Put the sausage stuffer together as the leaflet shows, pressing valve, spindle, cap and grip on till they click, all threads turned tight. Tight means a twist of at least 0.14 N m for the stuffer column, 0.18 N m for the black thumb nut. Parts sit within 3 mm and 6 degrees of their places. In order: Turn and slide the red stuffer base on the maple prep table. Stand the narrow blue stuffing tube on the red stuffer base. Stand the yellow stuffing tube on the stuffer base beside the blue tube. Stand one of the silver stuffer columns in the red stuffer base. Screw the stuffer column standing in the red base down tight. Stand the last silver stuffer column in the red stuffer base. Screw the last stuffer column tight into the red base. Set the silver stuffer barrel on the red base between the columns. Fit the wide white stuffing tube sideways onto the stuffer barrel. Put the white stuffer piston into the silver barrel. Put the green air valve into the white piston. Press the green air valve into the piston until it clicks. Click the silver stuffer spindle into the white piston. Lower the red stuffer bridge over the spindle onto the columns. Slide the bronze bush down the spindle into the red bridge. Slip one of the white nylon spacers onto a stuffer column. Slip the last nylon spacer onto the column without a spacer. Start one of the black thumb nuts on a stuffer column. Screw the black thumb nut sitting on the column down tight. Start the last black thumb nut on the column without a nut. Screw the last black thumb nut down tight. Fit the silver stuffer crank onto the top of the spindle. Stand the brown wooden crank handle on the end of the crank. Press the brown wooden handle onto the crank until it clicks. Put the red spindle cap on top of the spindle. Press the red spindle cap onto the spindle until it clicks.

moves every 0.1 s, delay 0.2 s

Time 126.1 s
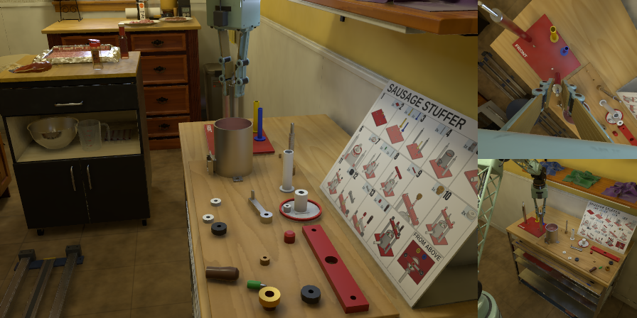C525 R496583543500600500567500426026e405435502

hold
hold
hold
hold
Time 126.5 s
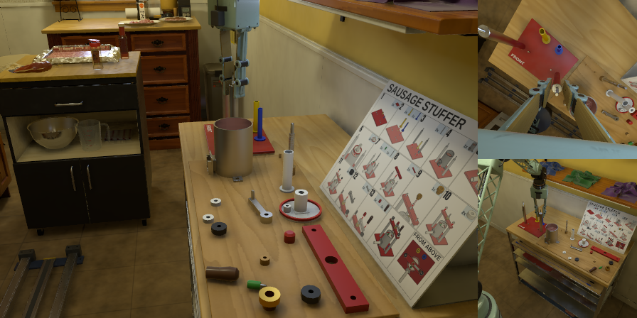C525 R496583543500600500563500423033e405434502

hold
R500500500500488500500
R500500500500475500500
R500500500500466500500
R500500500500461500500
R500500500500458500500
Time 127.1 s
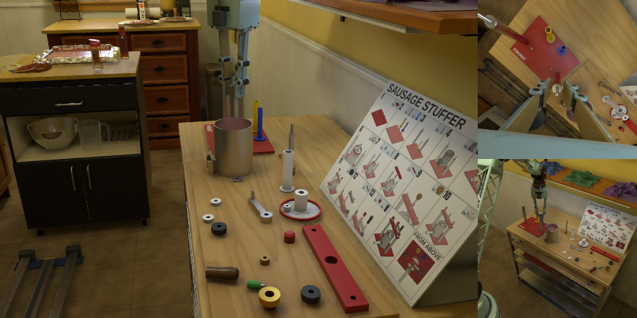C525 R496583543500600500580500440033e405435502

R500500500500458500500
R500500500500458500500
R500500500500458500500
R500500500500458500500
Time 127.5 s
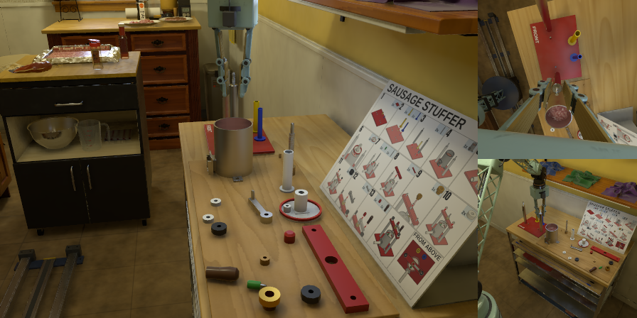C525 R496583543500600500600500497033e406435502

R500500500500458500500
R500500500500458500500
R500500500500458500500
R500500500500458500500
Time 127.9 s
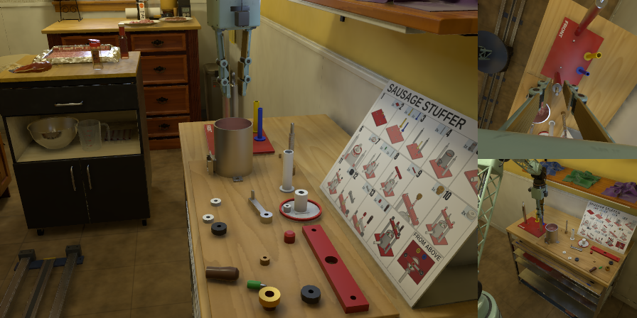C525 R496583543500600500582500557033e406435502

R500500500500459500500
R500500500500458500500
R500500500500458500500
R500500500500458500500
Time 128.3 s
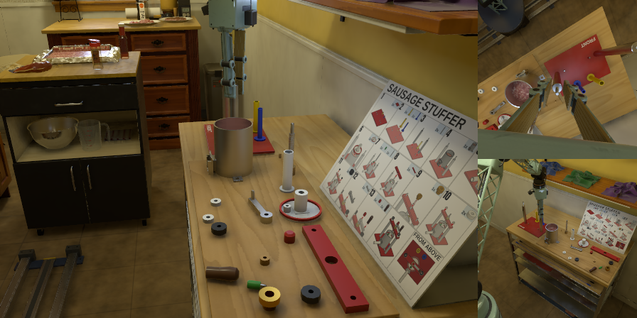C525 R496583543500600500534500594033e406435502

R500500500500458500500
R500500500500458500500
R500500500500459500500
R500500500500459500500
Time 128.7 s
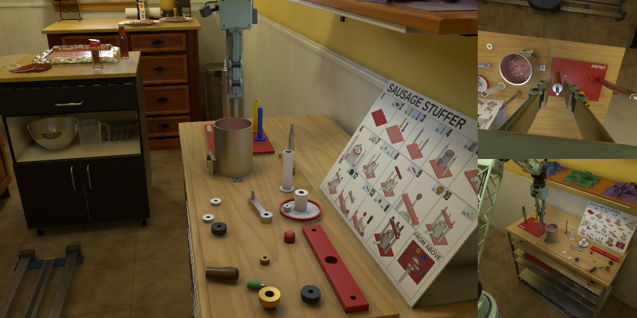C525 R496583543500600500472500596033e406435502

R500500500500458500500
R500500500500458500500
R500500500500458500500
R500500500500458500500
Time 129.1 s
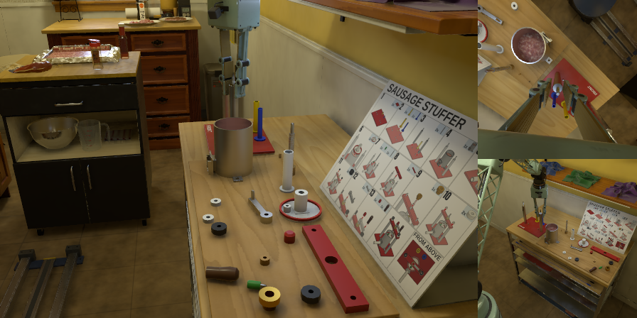C525 R496583543500600500417500555033e406435502

R500500500500458500500
R500500500500458500500
R500500500500458500500
R500500500500458500500
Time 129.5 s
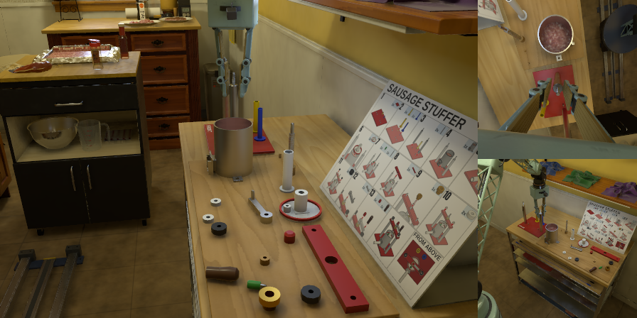C525 R496583543500600500400500504033e406435502

R500500500500459500500
R500500500500459500500
R500500500500458500500
R500500500500458500500
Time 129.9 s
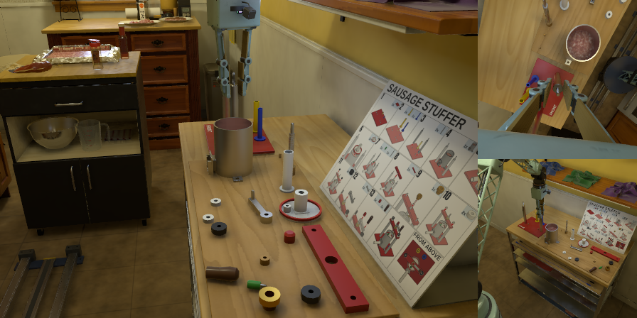C525 R496583543500600500421500439033e406435503

R500500500500458500500
R500500500500458500500
R500500500500459500500
R500500500500463500500
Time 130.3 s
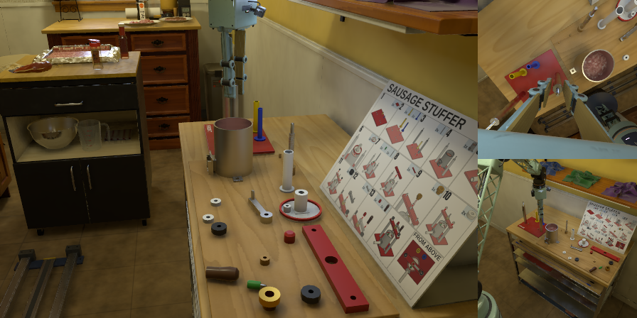C525 R496583543500600500465500406033e405435503

R500500500500470500467
R500500500500483500500
R500500500500494500500
hold
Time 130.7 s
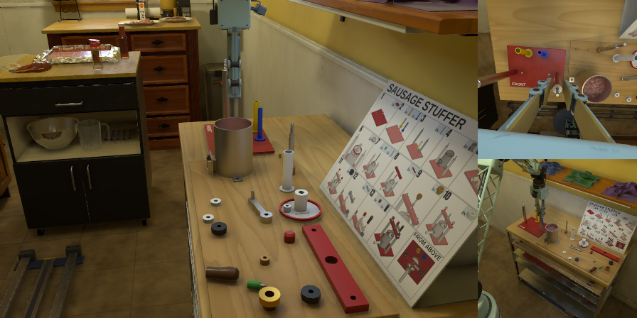C525 R496583543500600500515500401024e405435503

hold
hold
R500499500500513500500
R500499500501526500500
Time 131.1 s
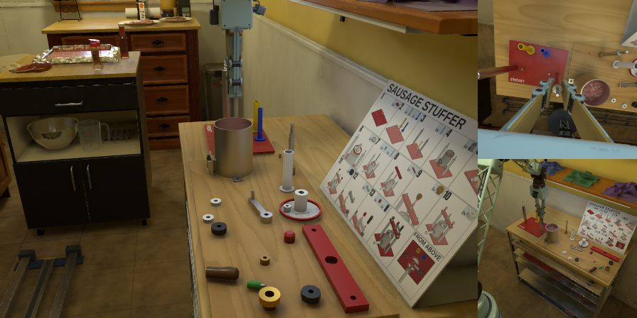C525 R496583543500600500516500401024e405435503

R500500500501534500500
R500500500500539500500
R500500501500542500500
R500500500501542500500
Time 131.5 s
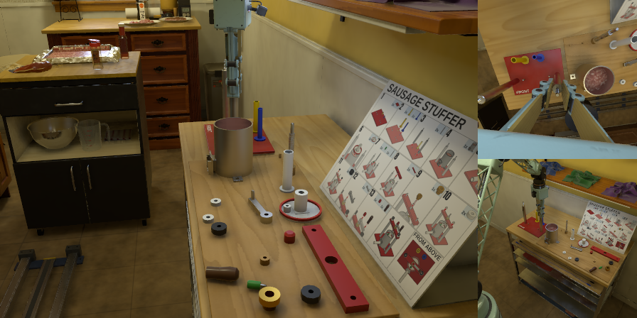C525 R496583543500600500470499405024e406435503

R500500501500542500500
R500500501500542500500
R500500501500542500500
R500500501501542500500
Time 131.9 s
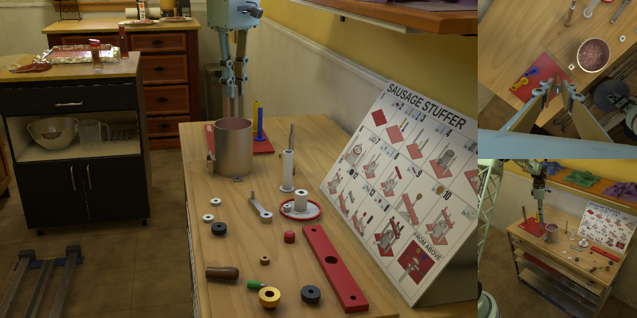C525 R496583543500600500415499447024e406435503

R500500501500542499500
R501500501500542500500
R501500501500542500500
R501500501501542499500
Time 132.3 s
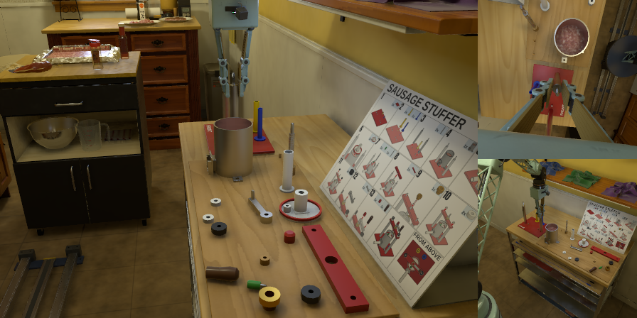C525 R496583543500600499400500499024e406435503

R501500501501542499500
R501500501501541499500
R501500501500542499500
R501500501500542500500
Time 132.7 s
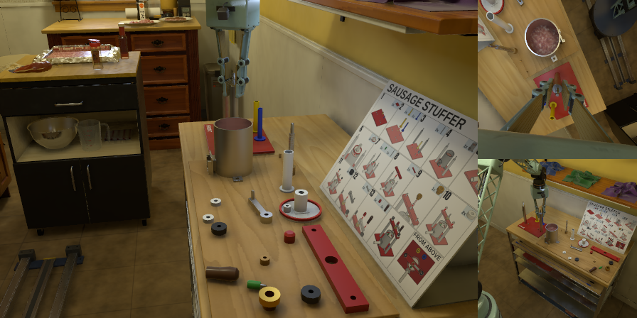C525 R495583543500600500418500558024e405435502

R502500501500542500500
R502500501500542499500
R502500501500542499500
R502500501500542499500
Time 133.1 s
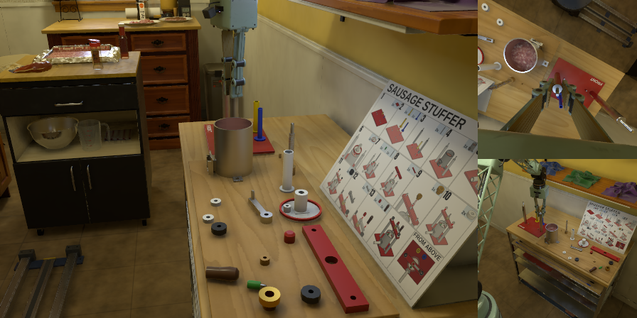C525 R495584543499600500475500597024e406435502

R502500501500542499500
R502500500500542499500
R502500500500542499500
R502500500500542500500
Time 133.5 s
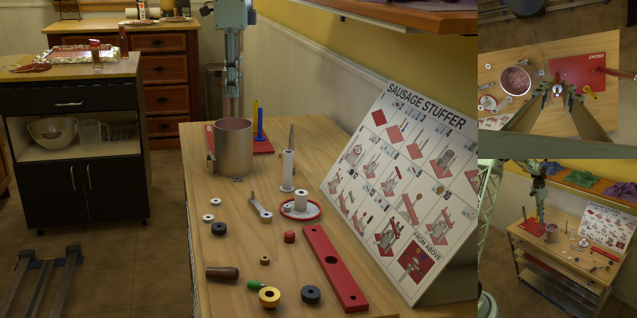C525 R495584543500600500537500593024e405435502

R502500500500542500500
R502500500500542500500
R502500500500542500500
R501500500500541500500
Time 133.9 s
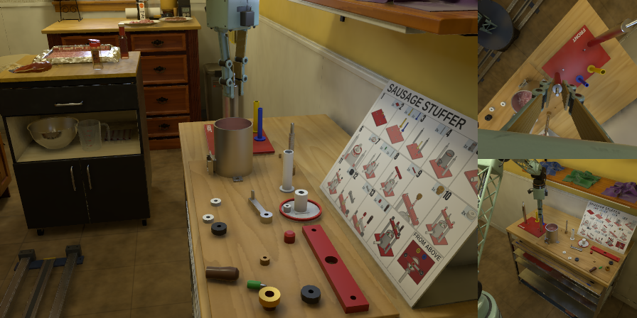C525 R495584543500600500580500560024e406435502

R501500499499542500500
R501500499499542500500
R501500499500542500500
R501500499500542500500
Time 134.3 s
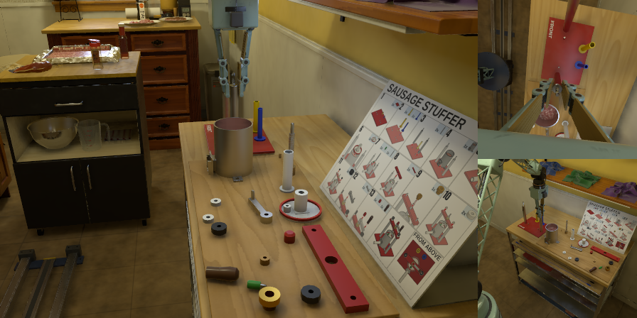C525 R496584544500600500600500494024e406435503

R501500499500542500500
R500500499500541500500
R500500499500537500500
R500499500500530500510
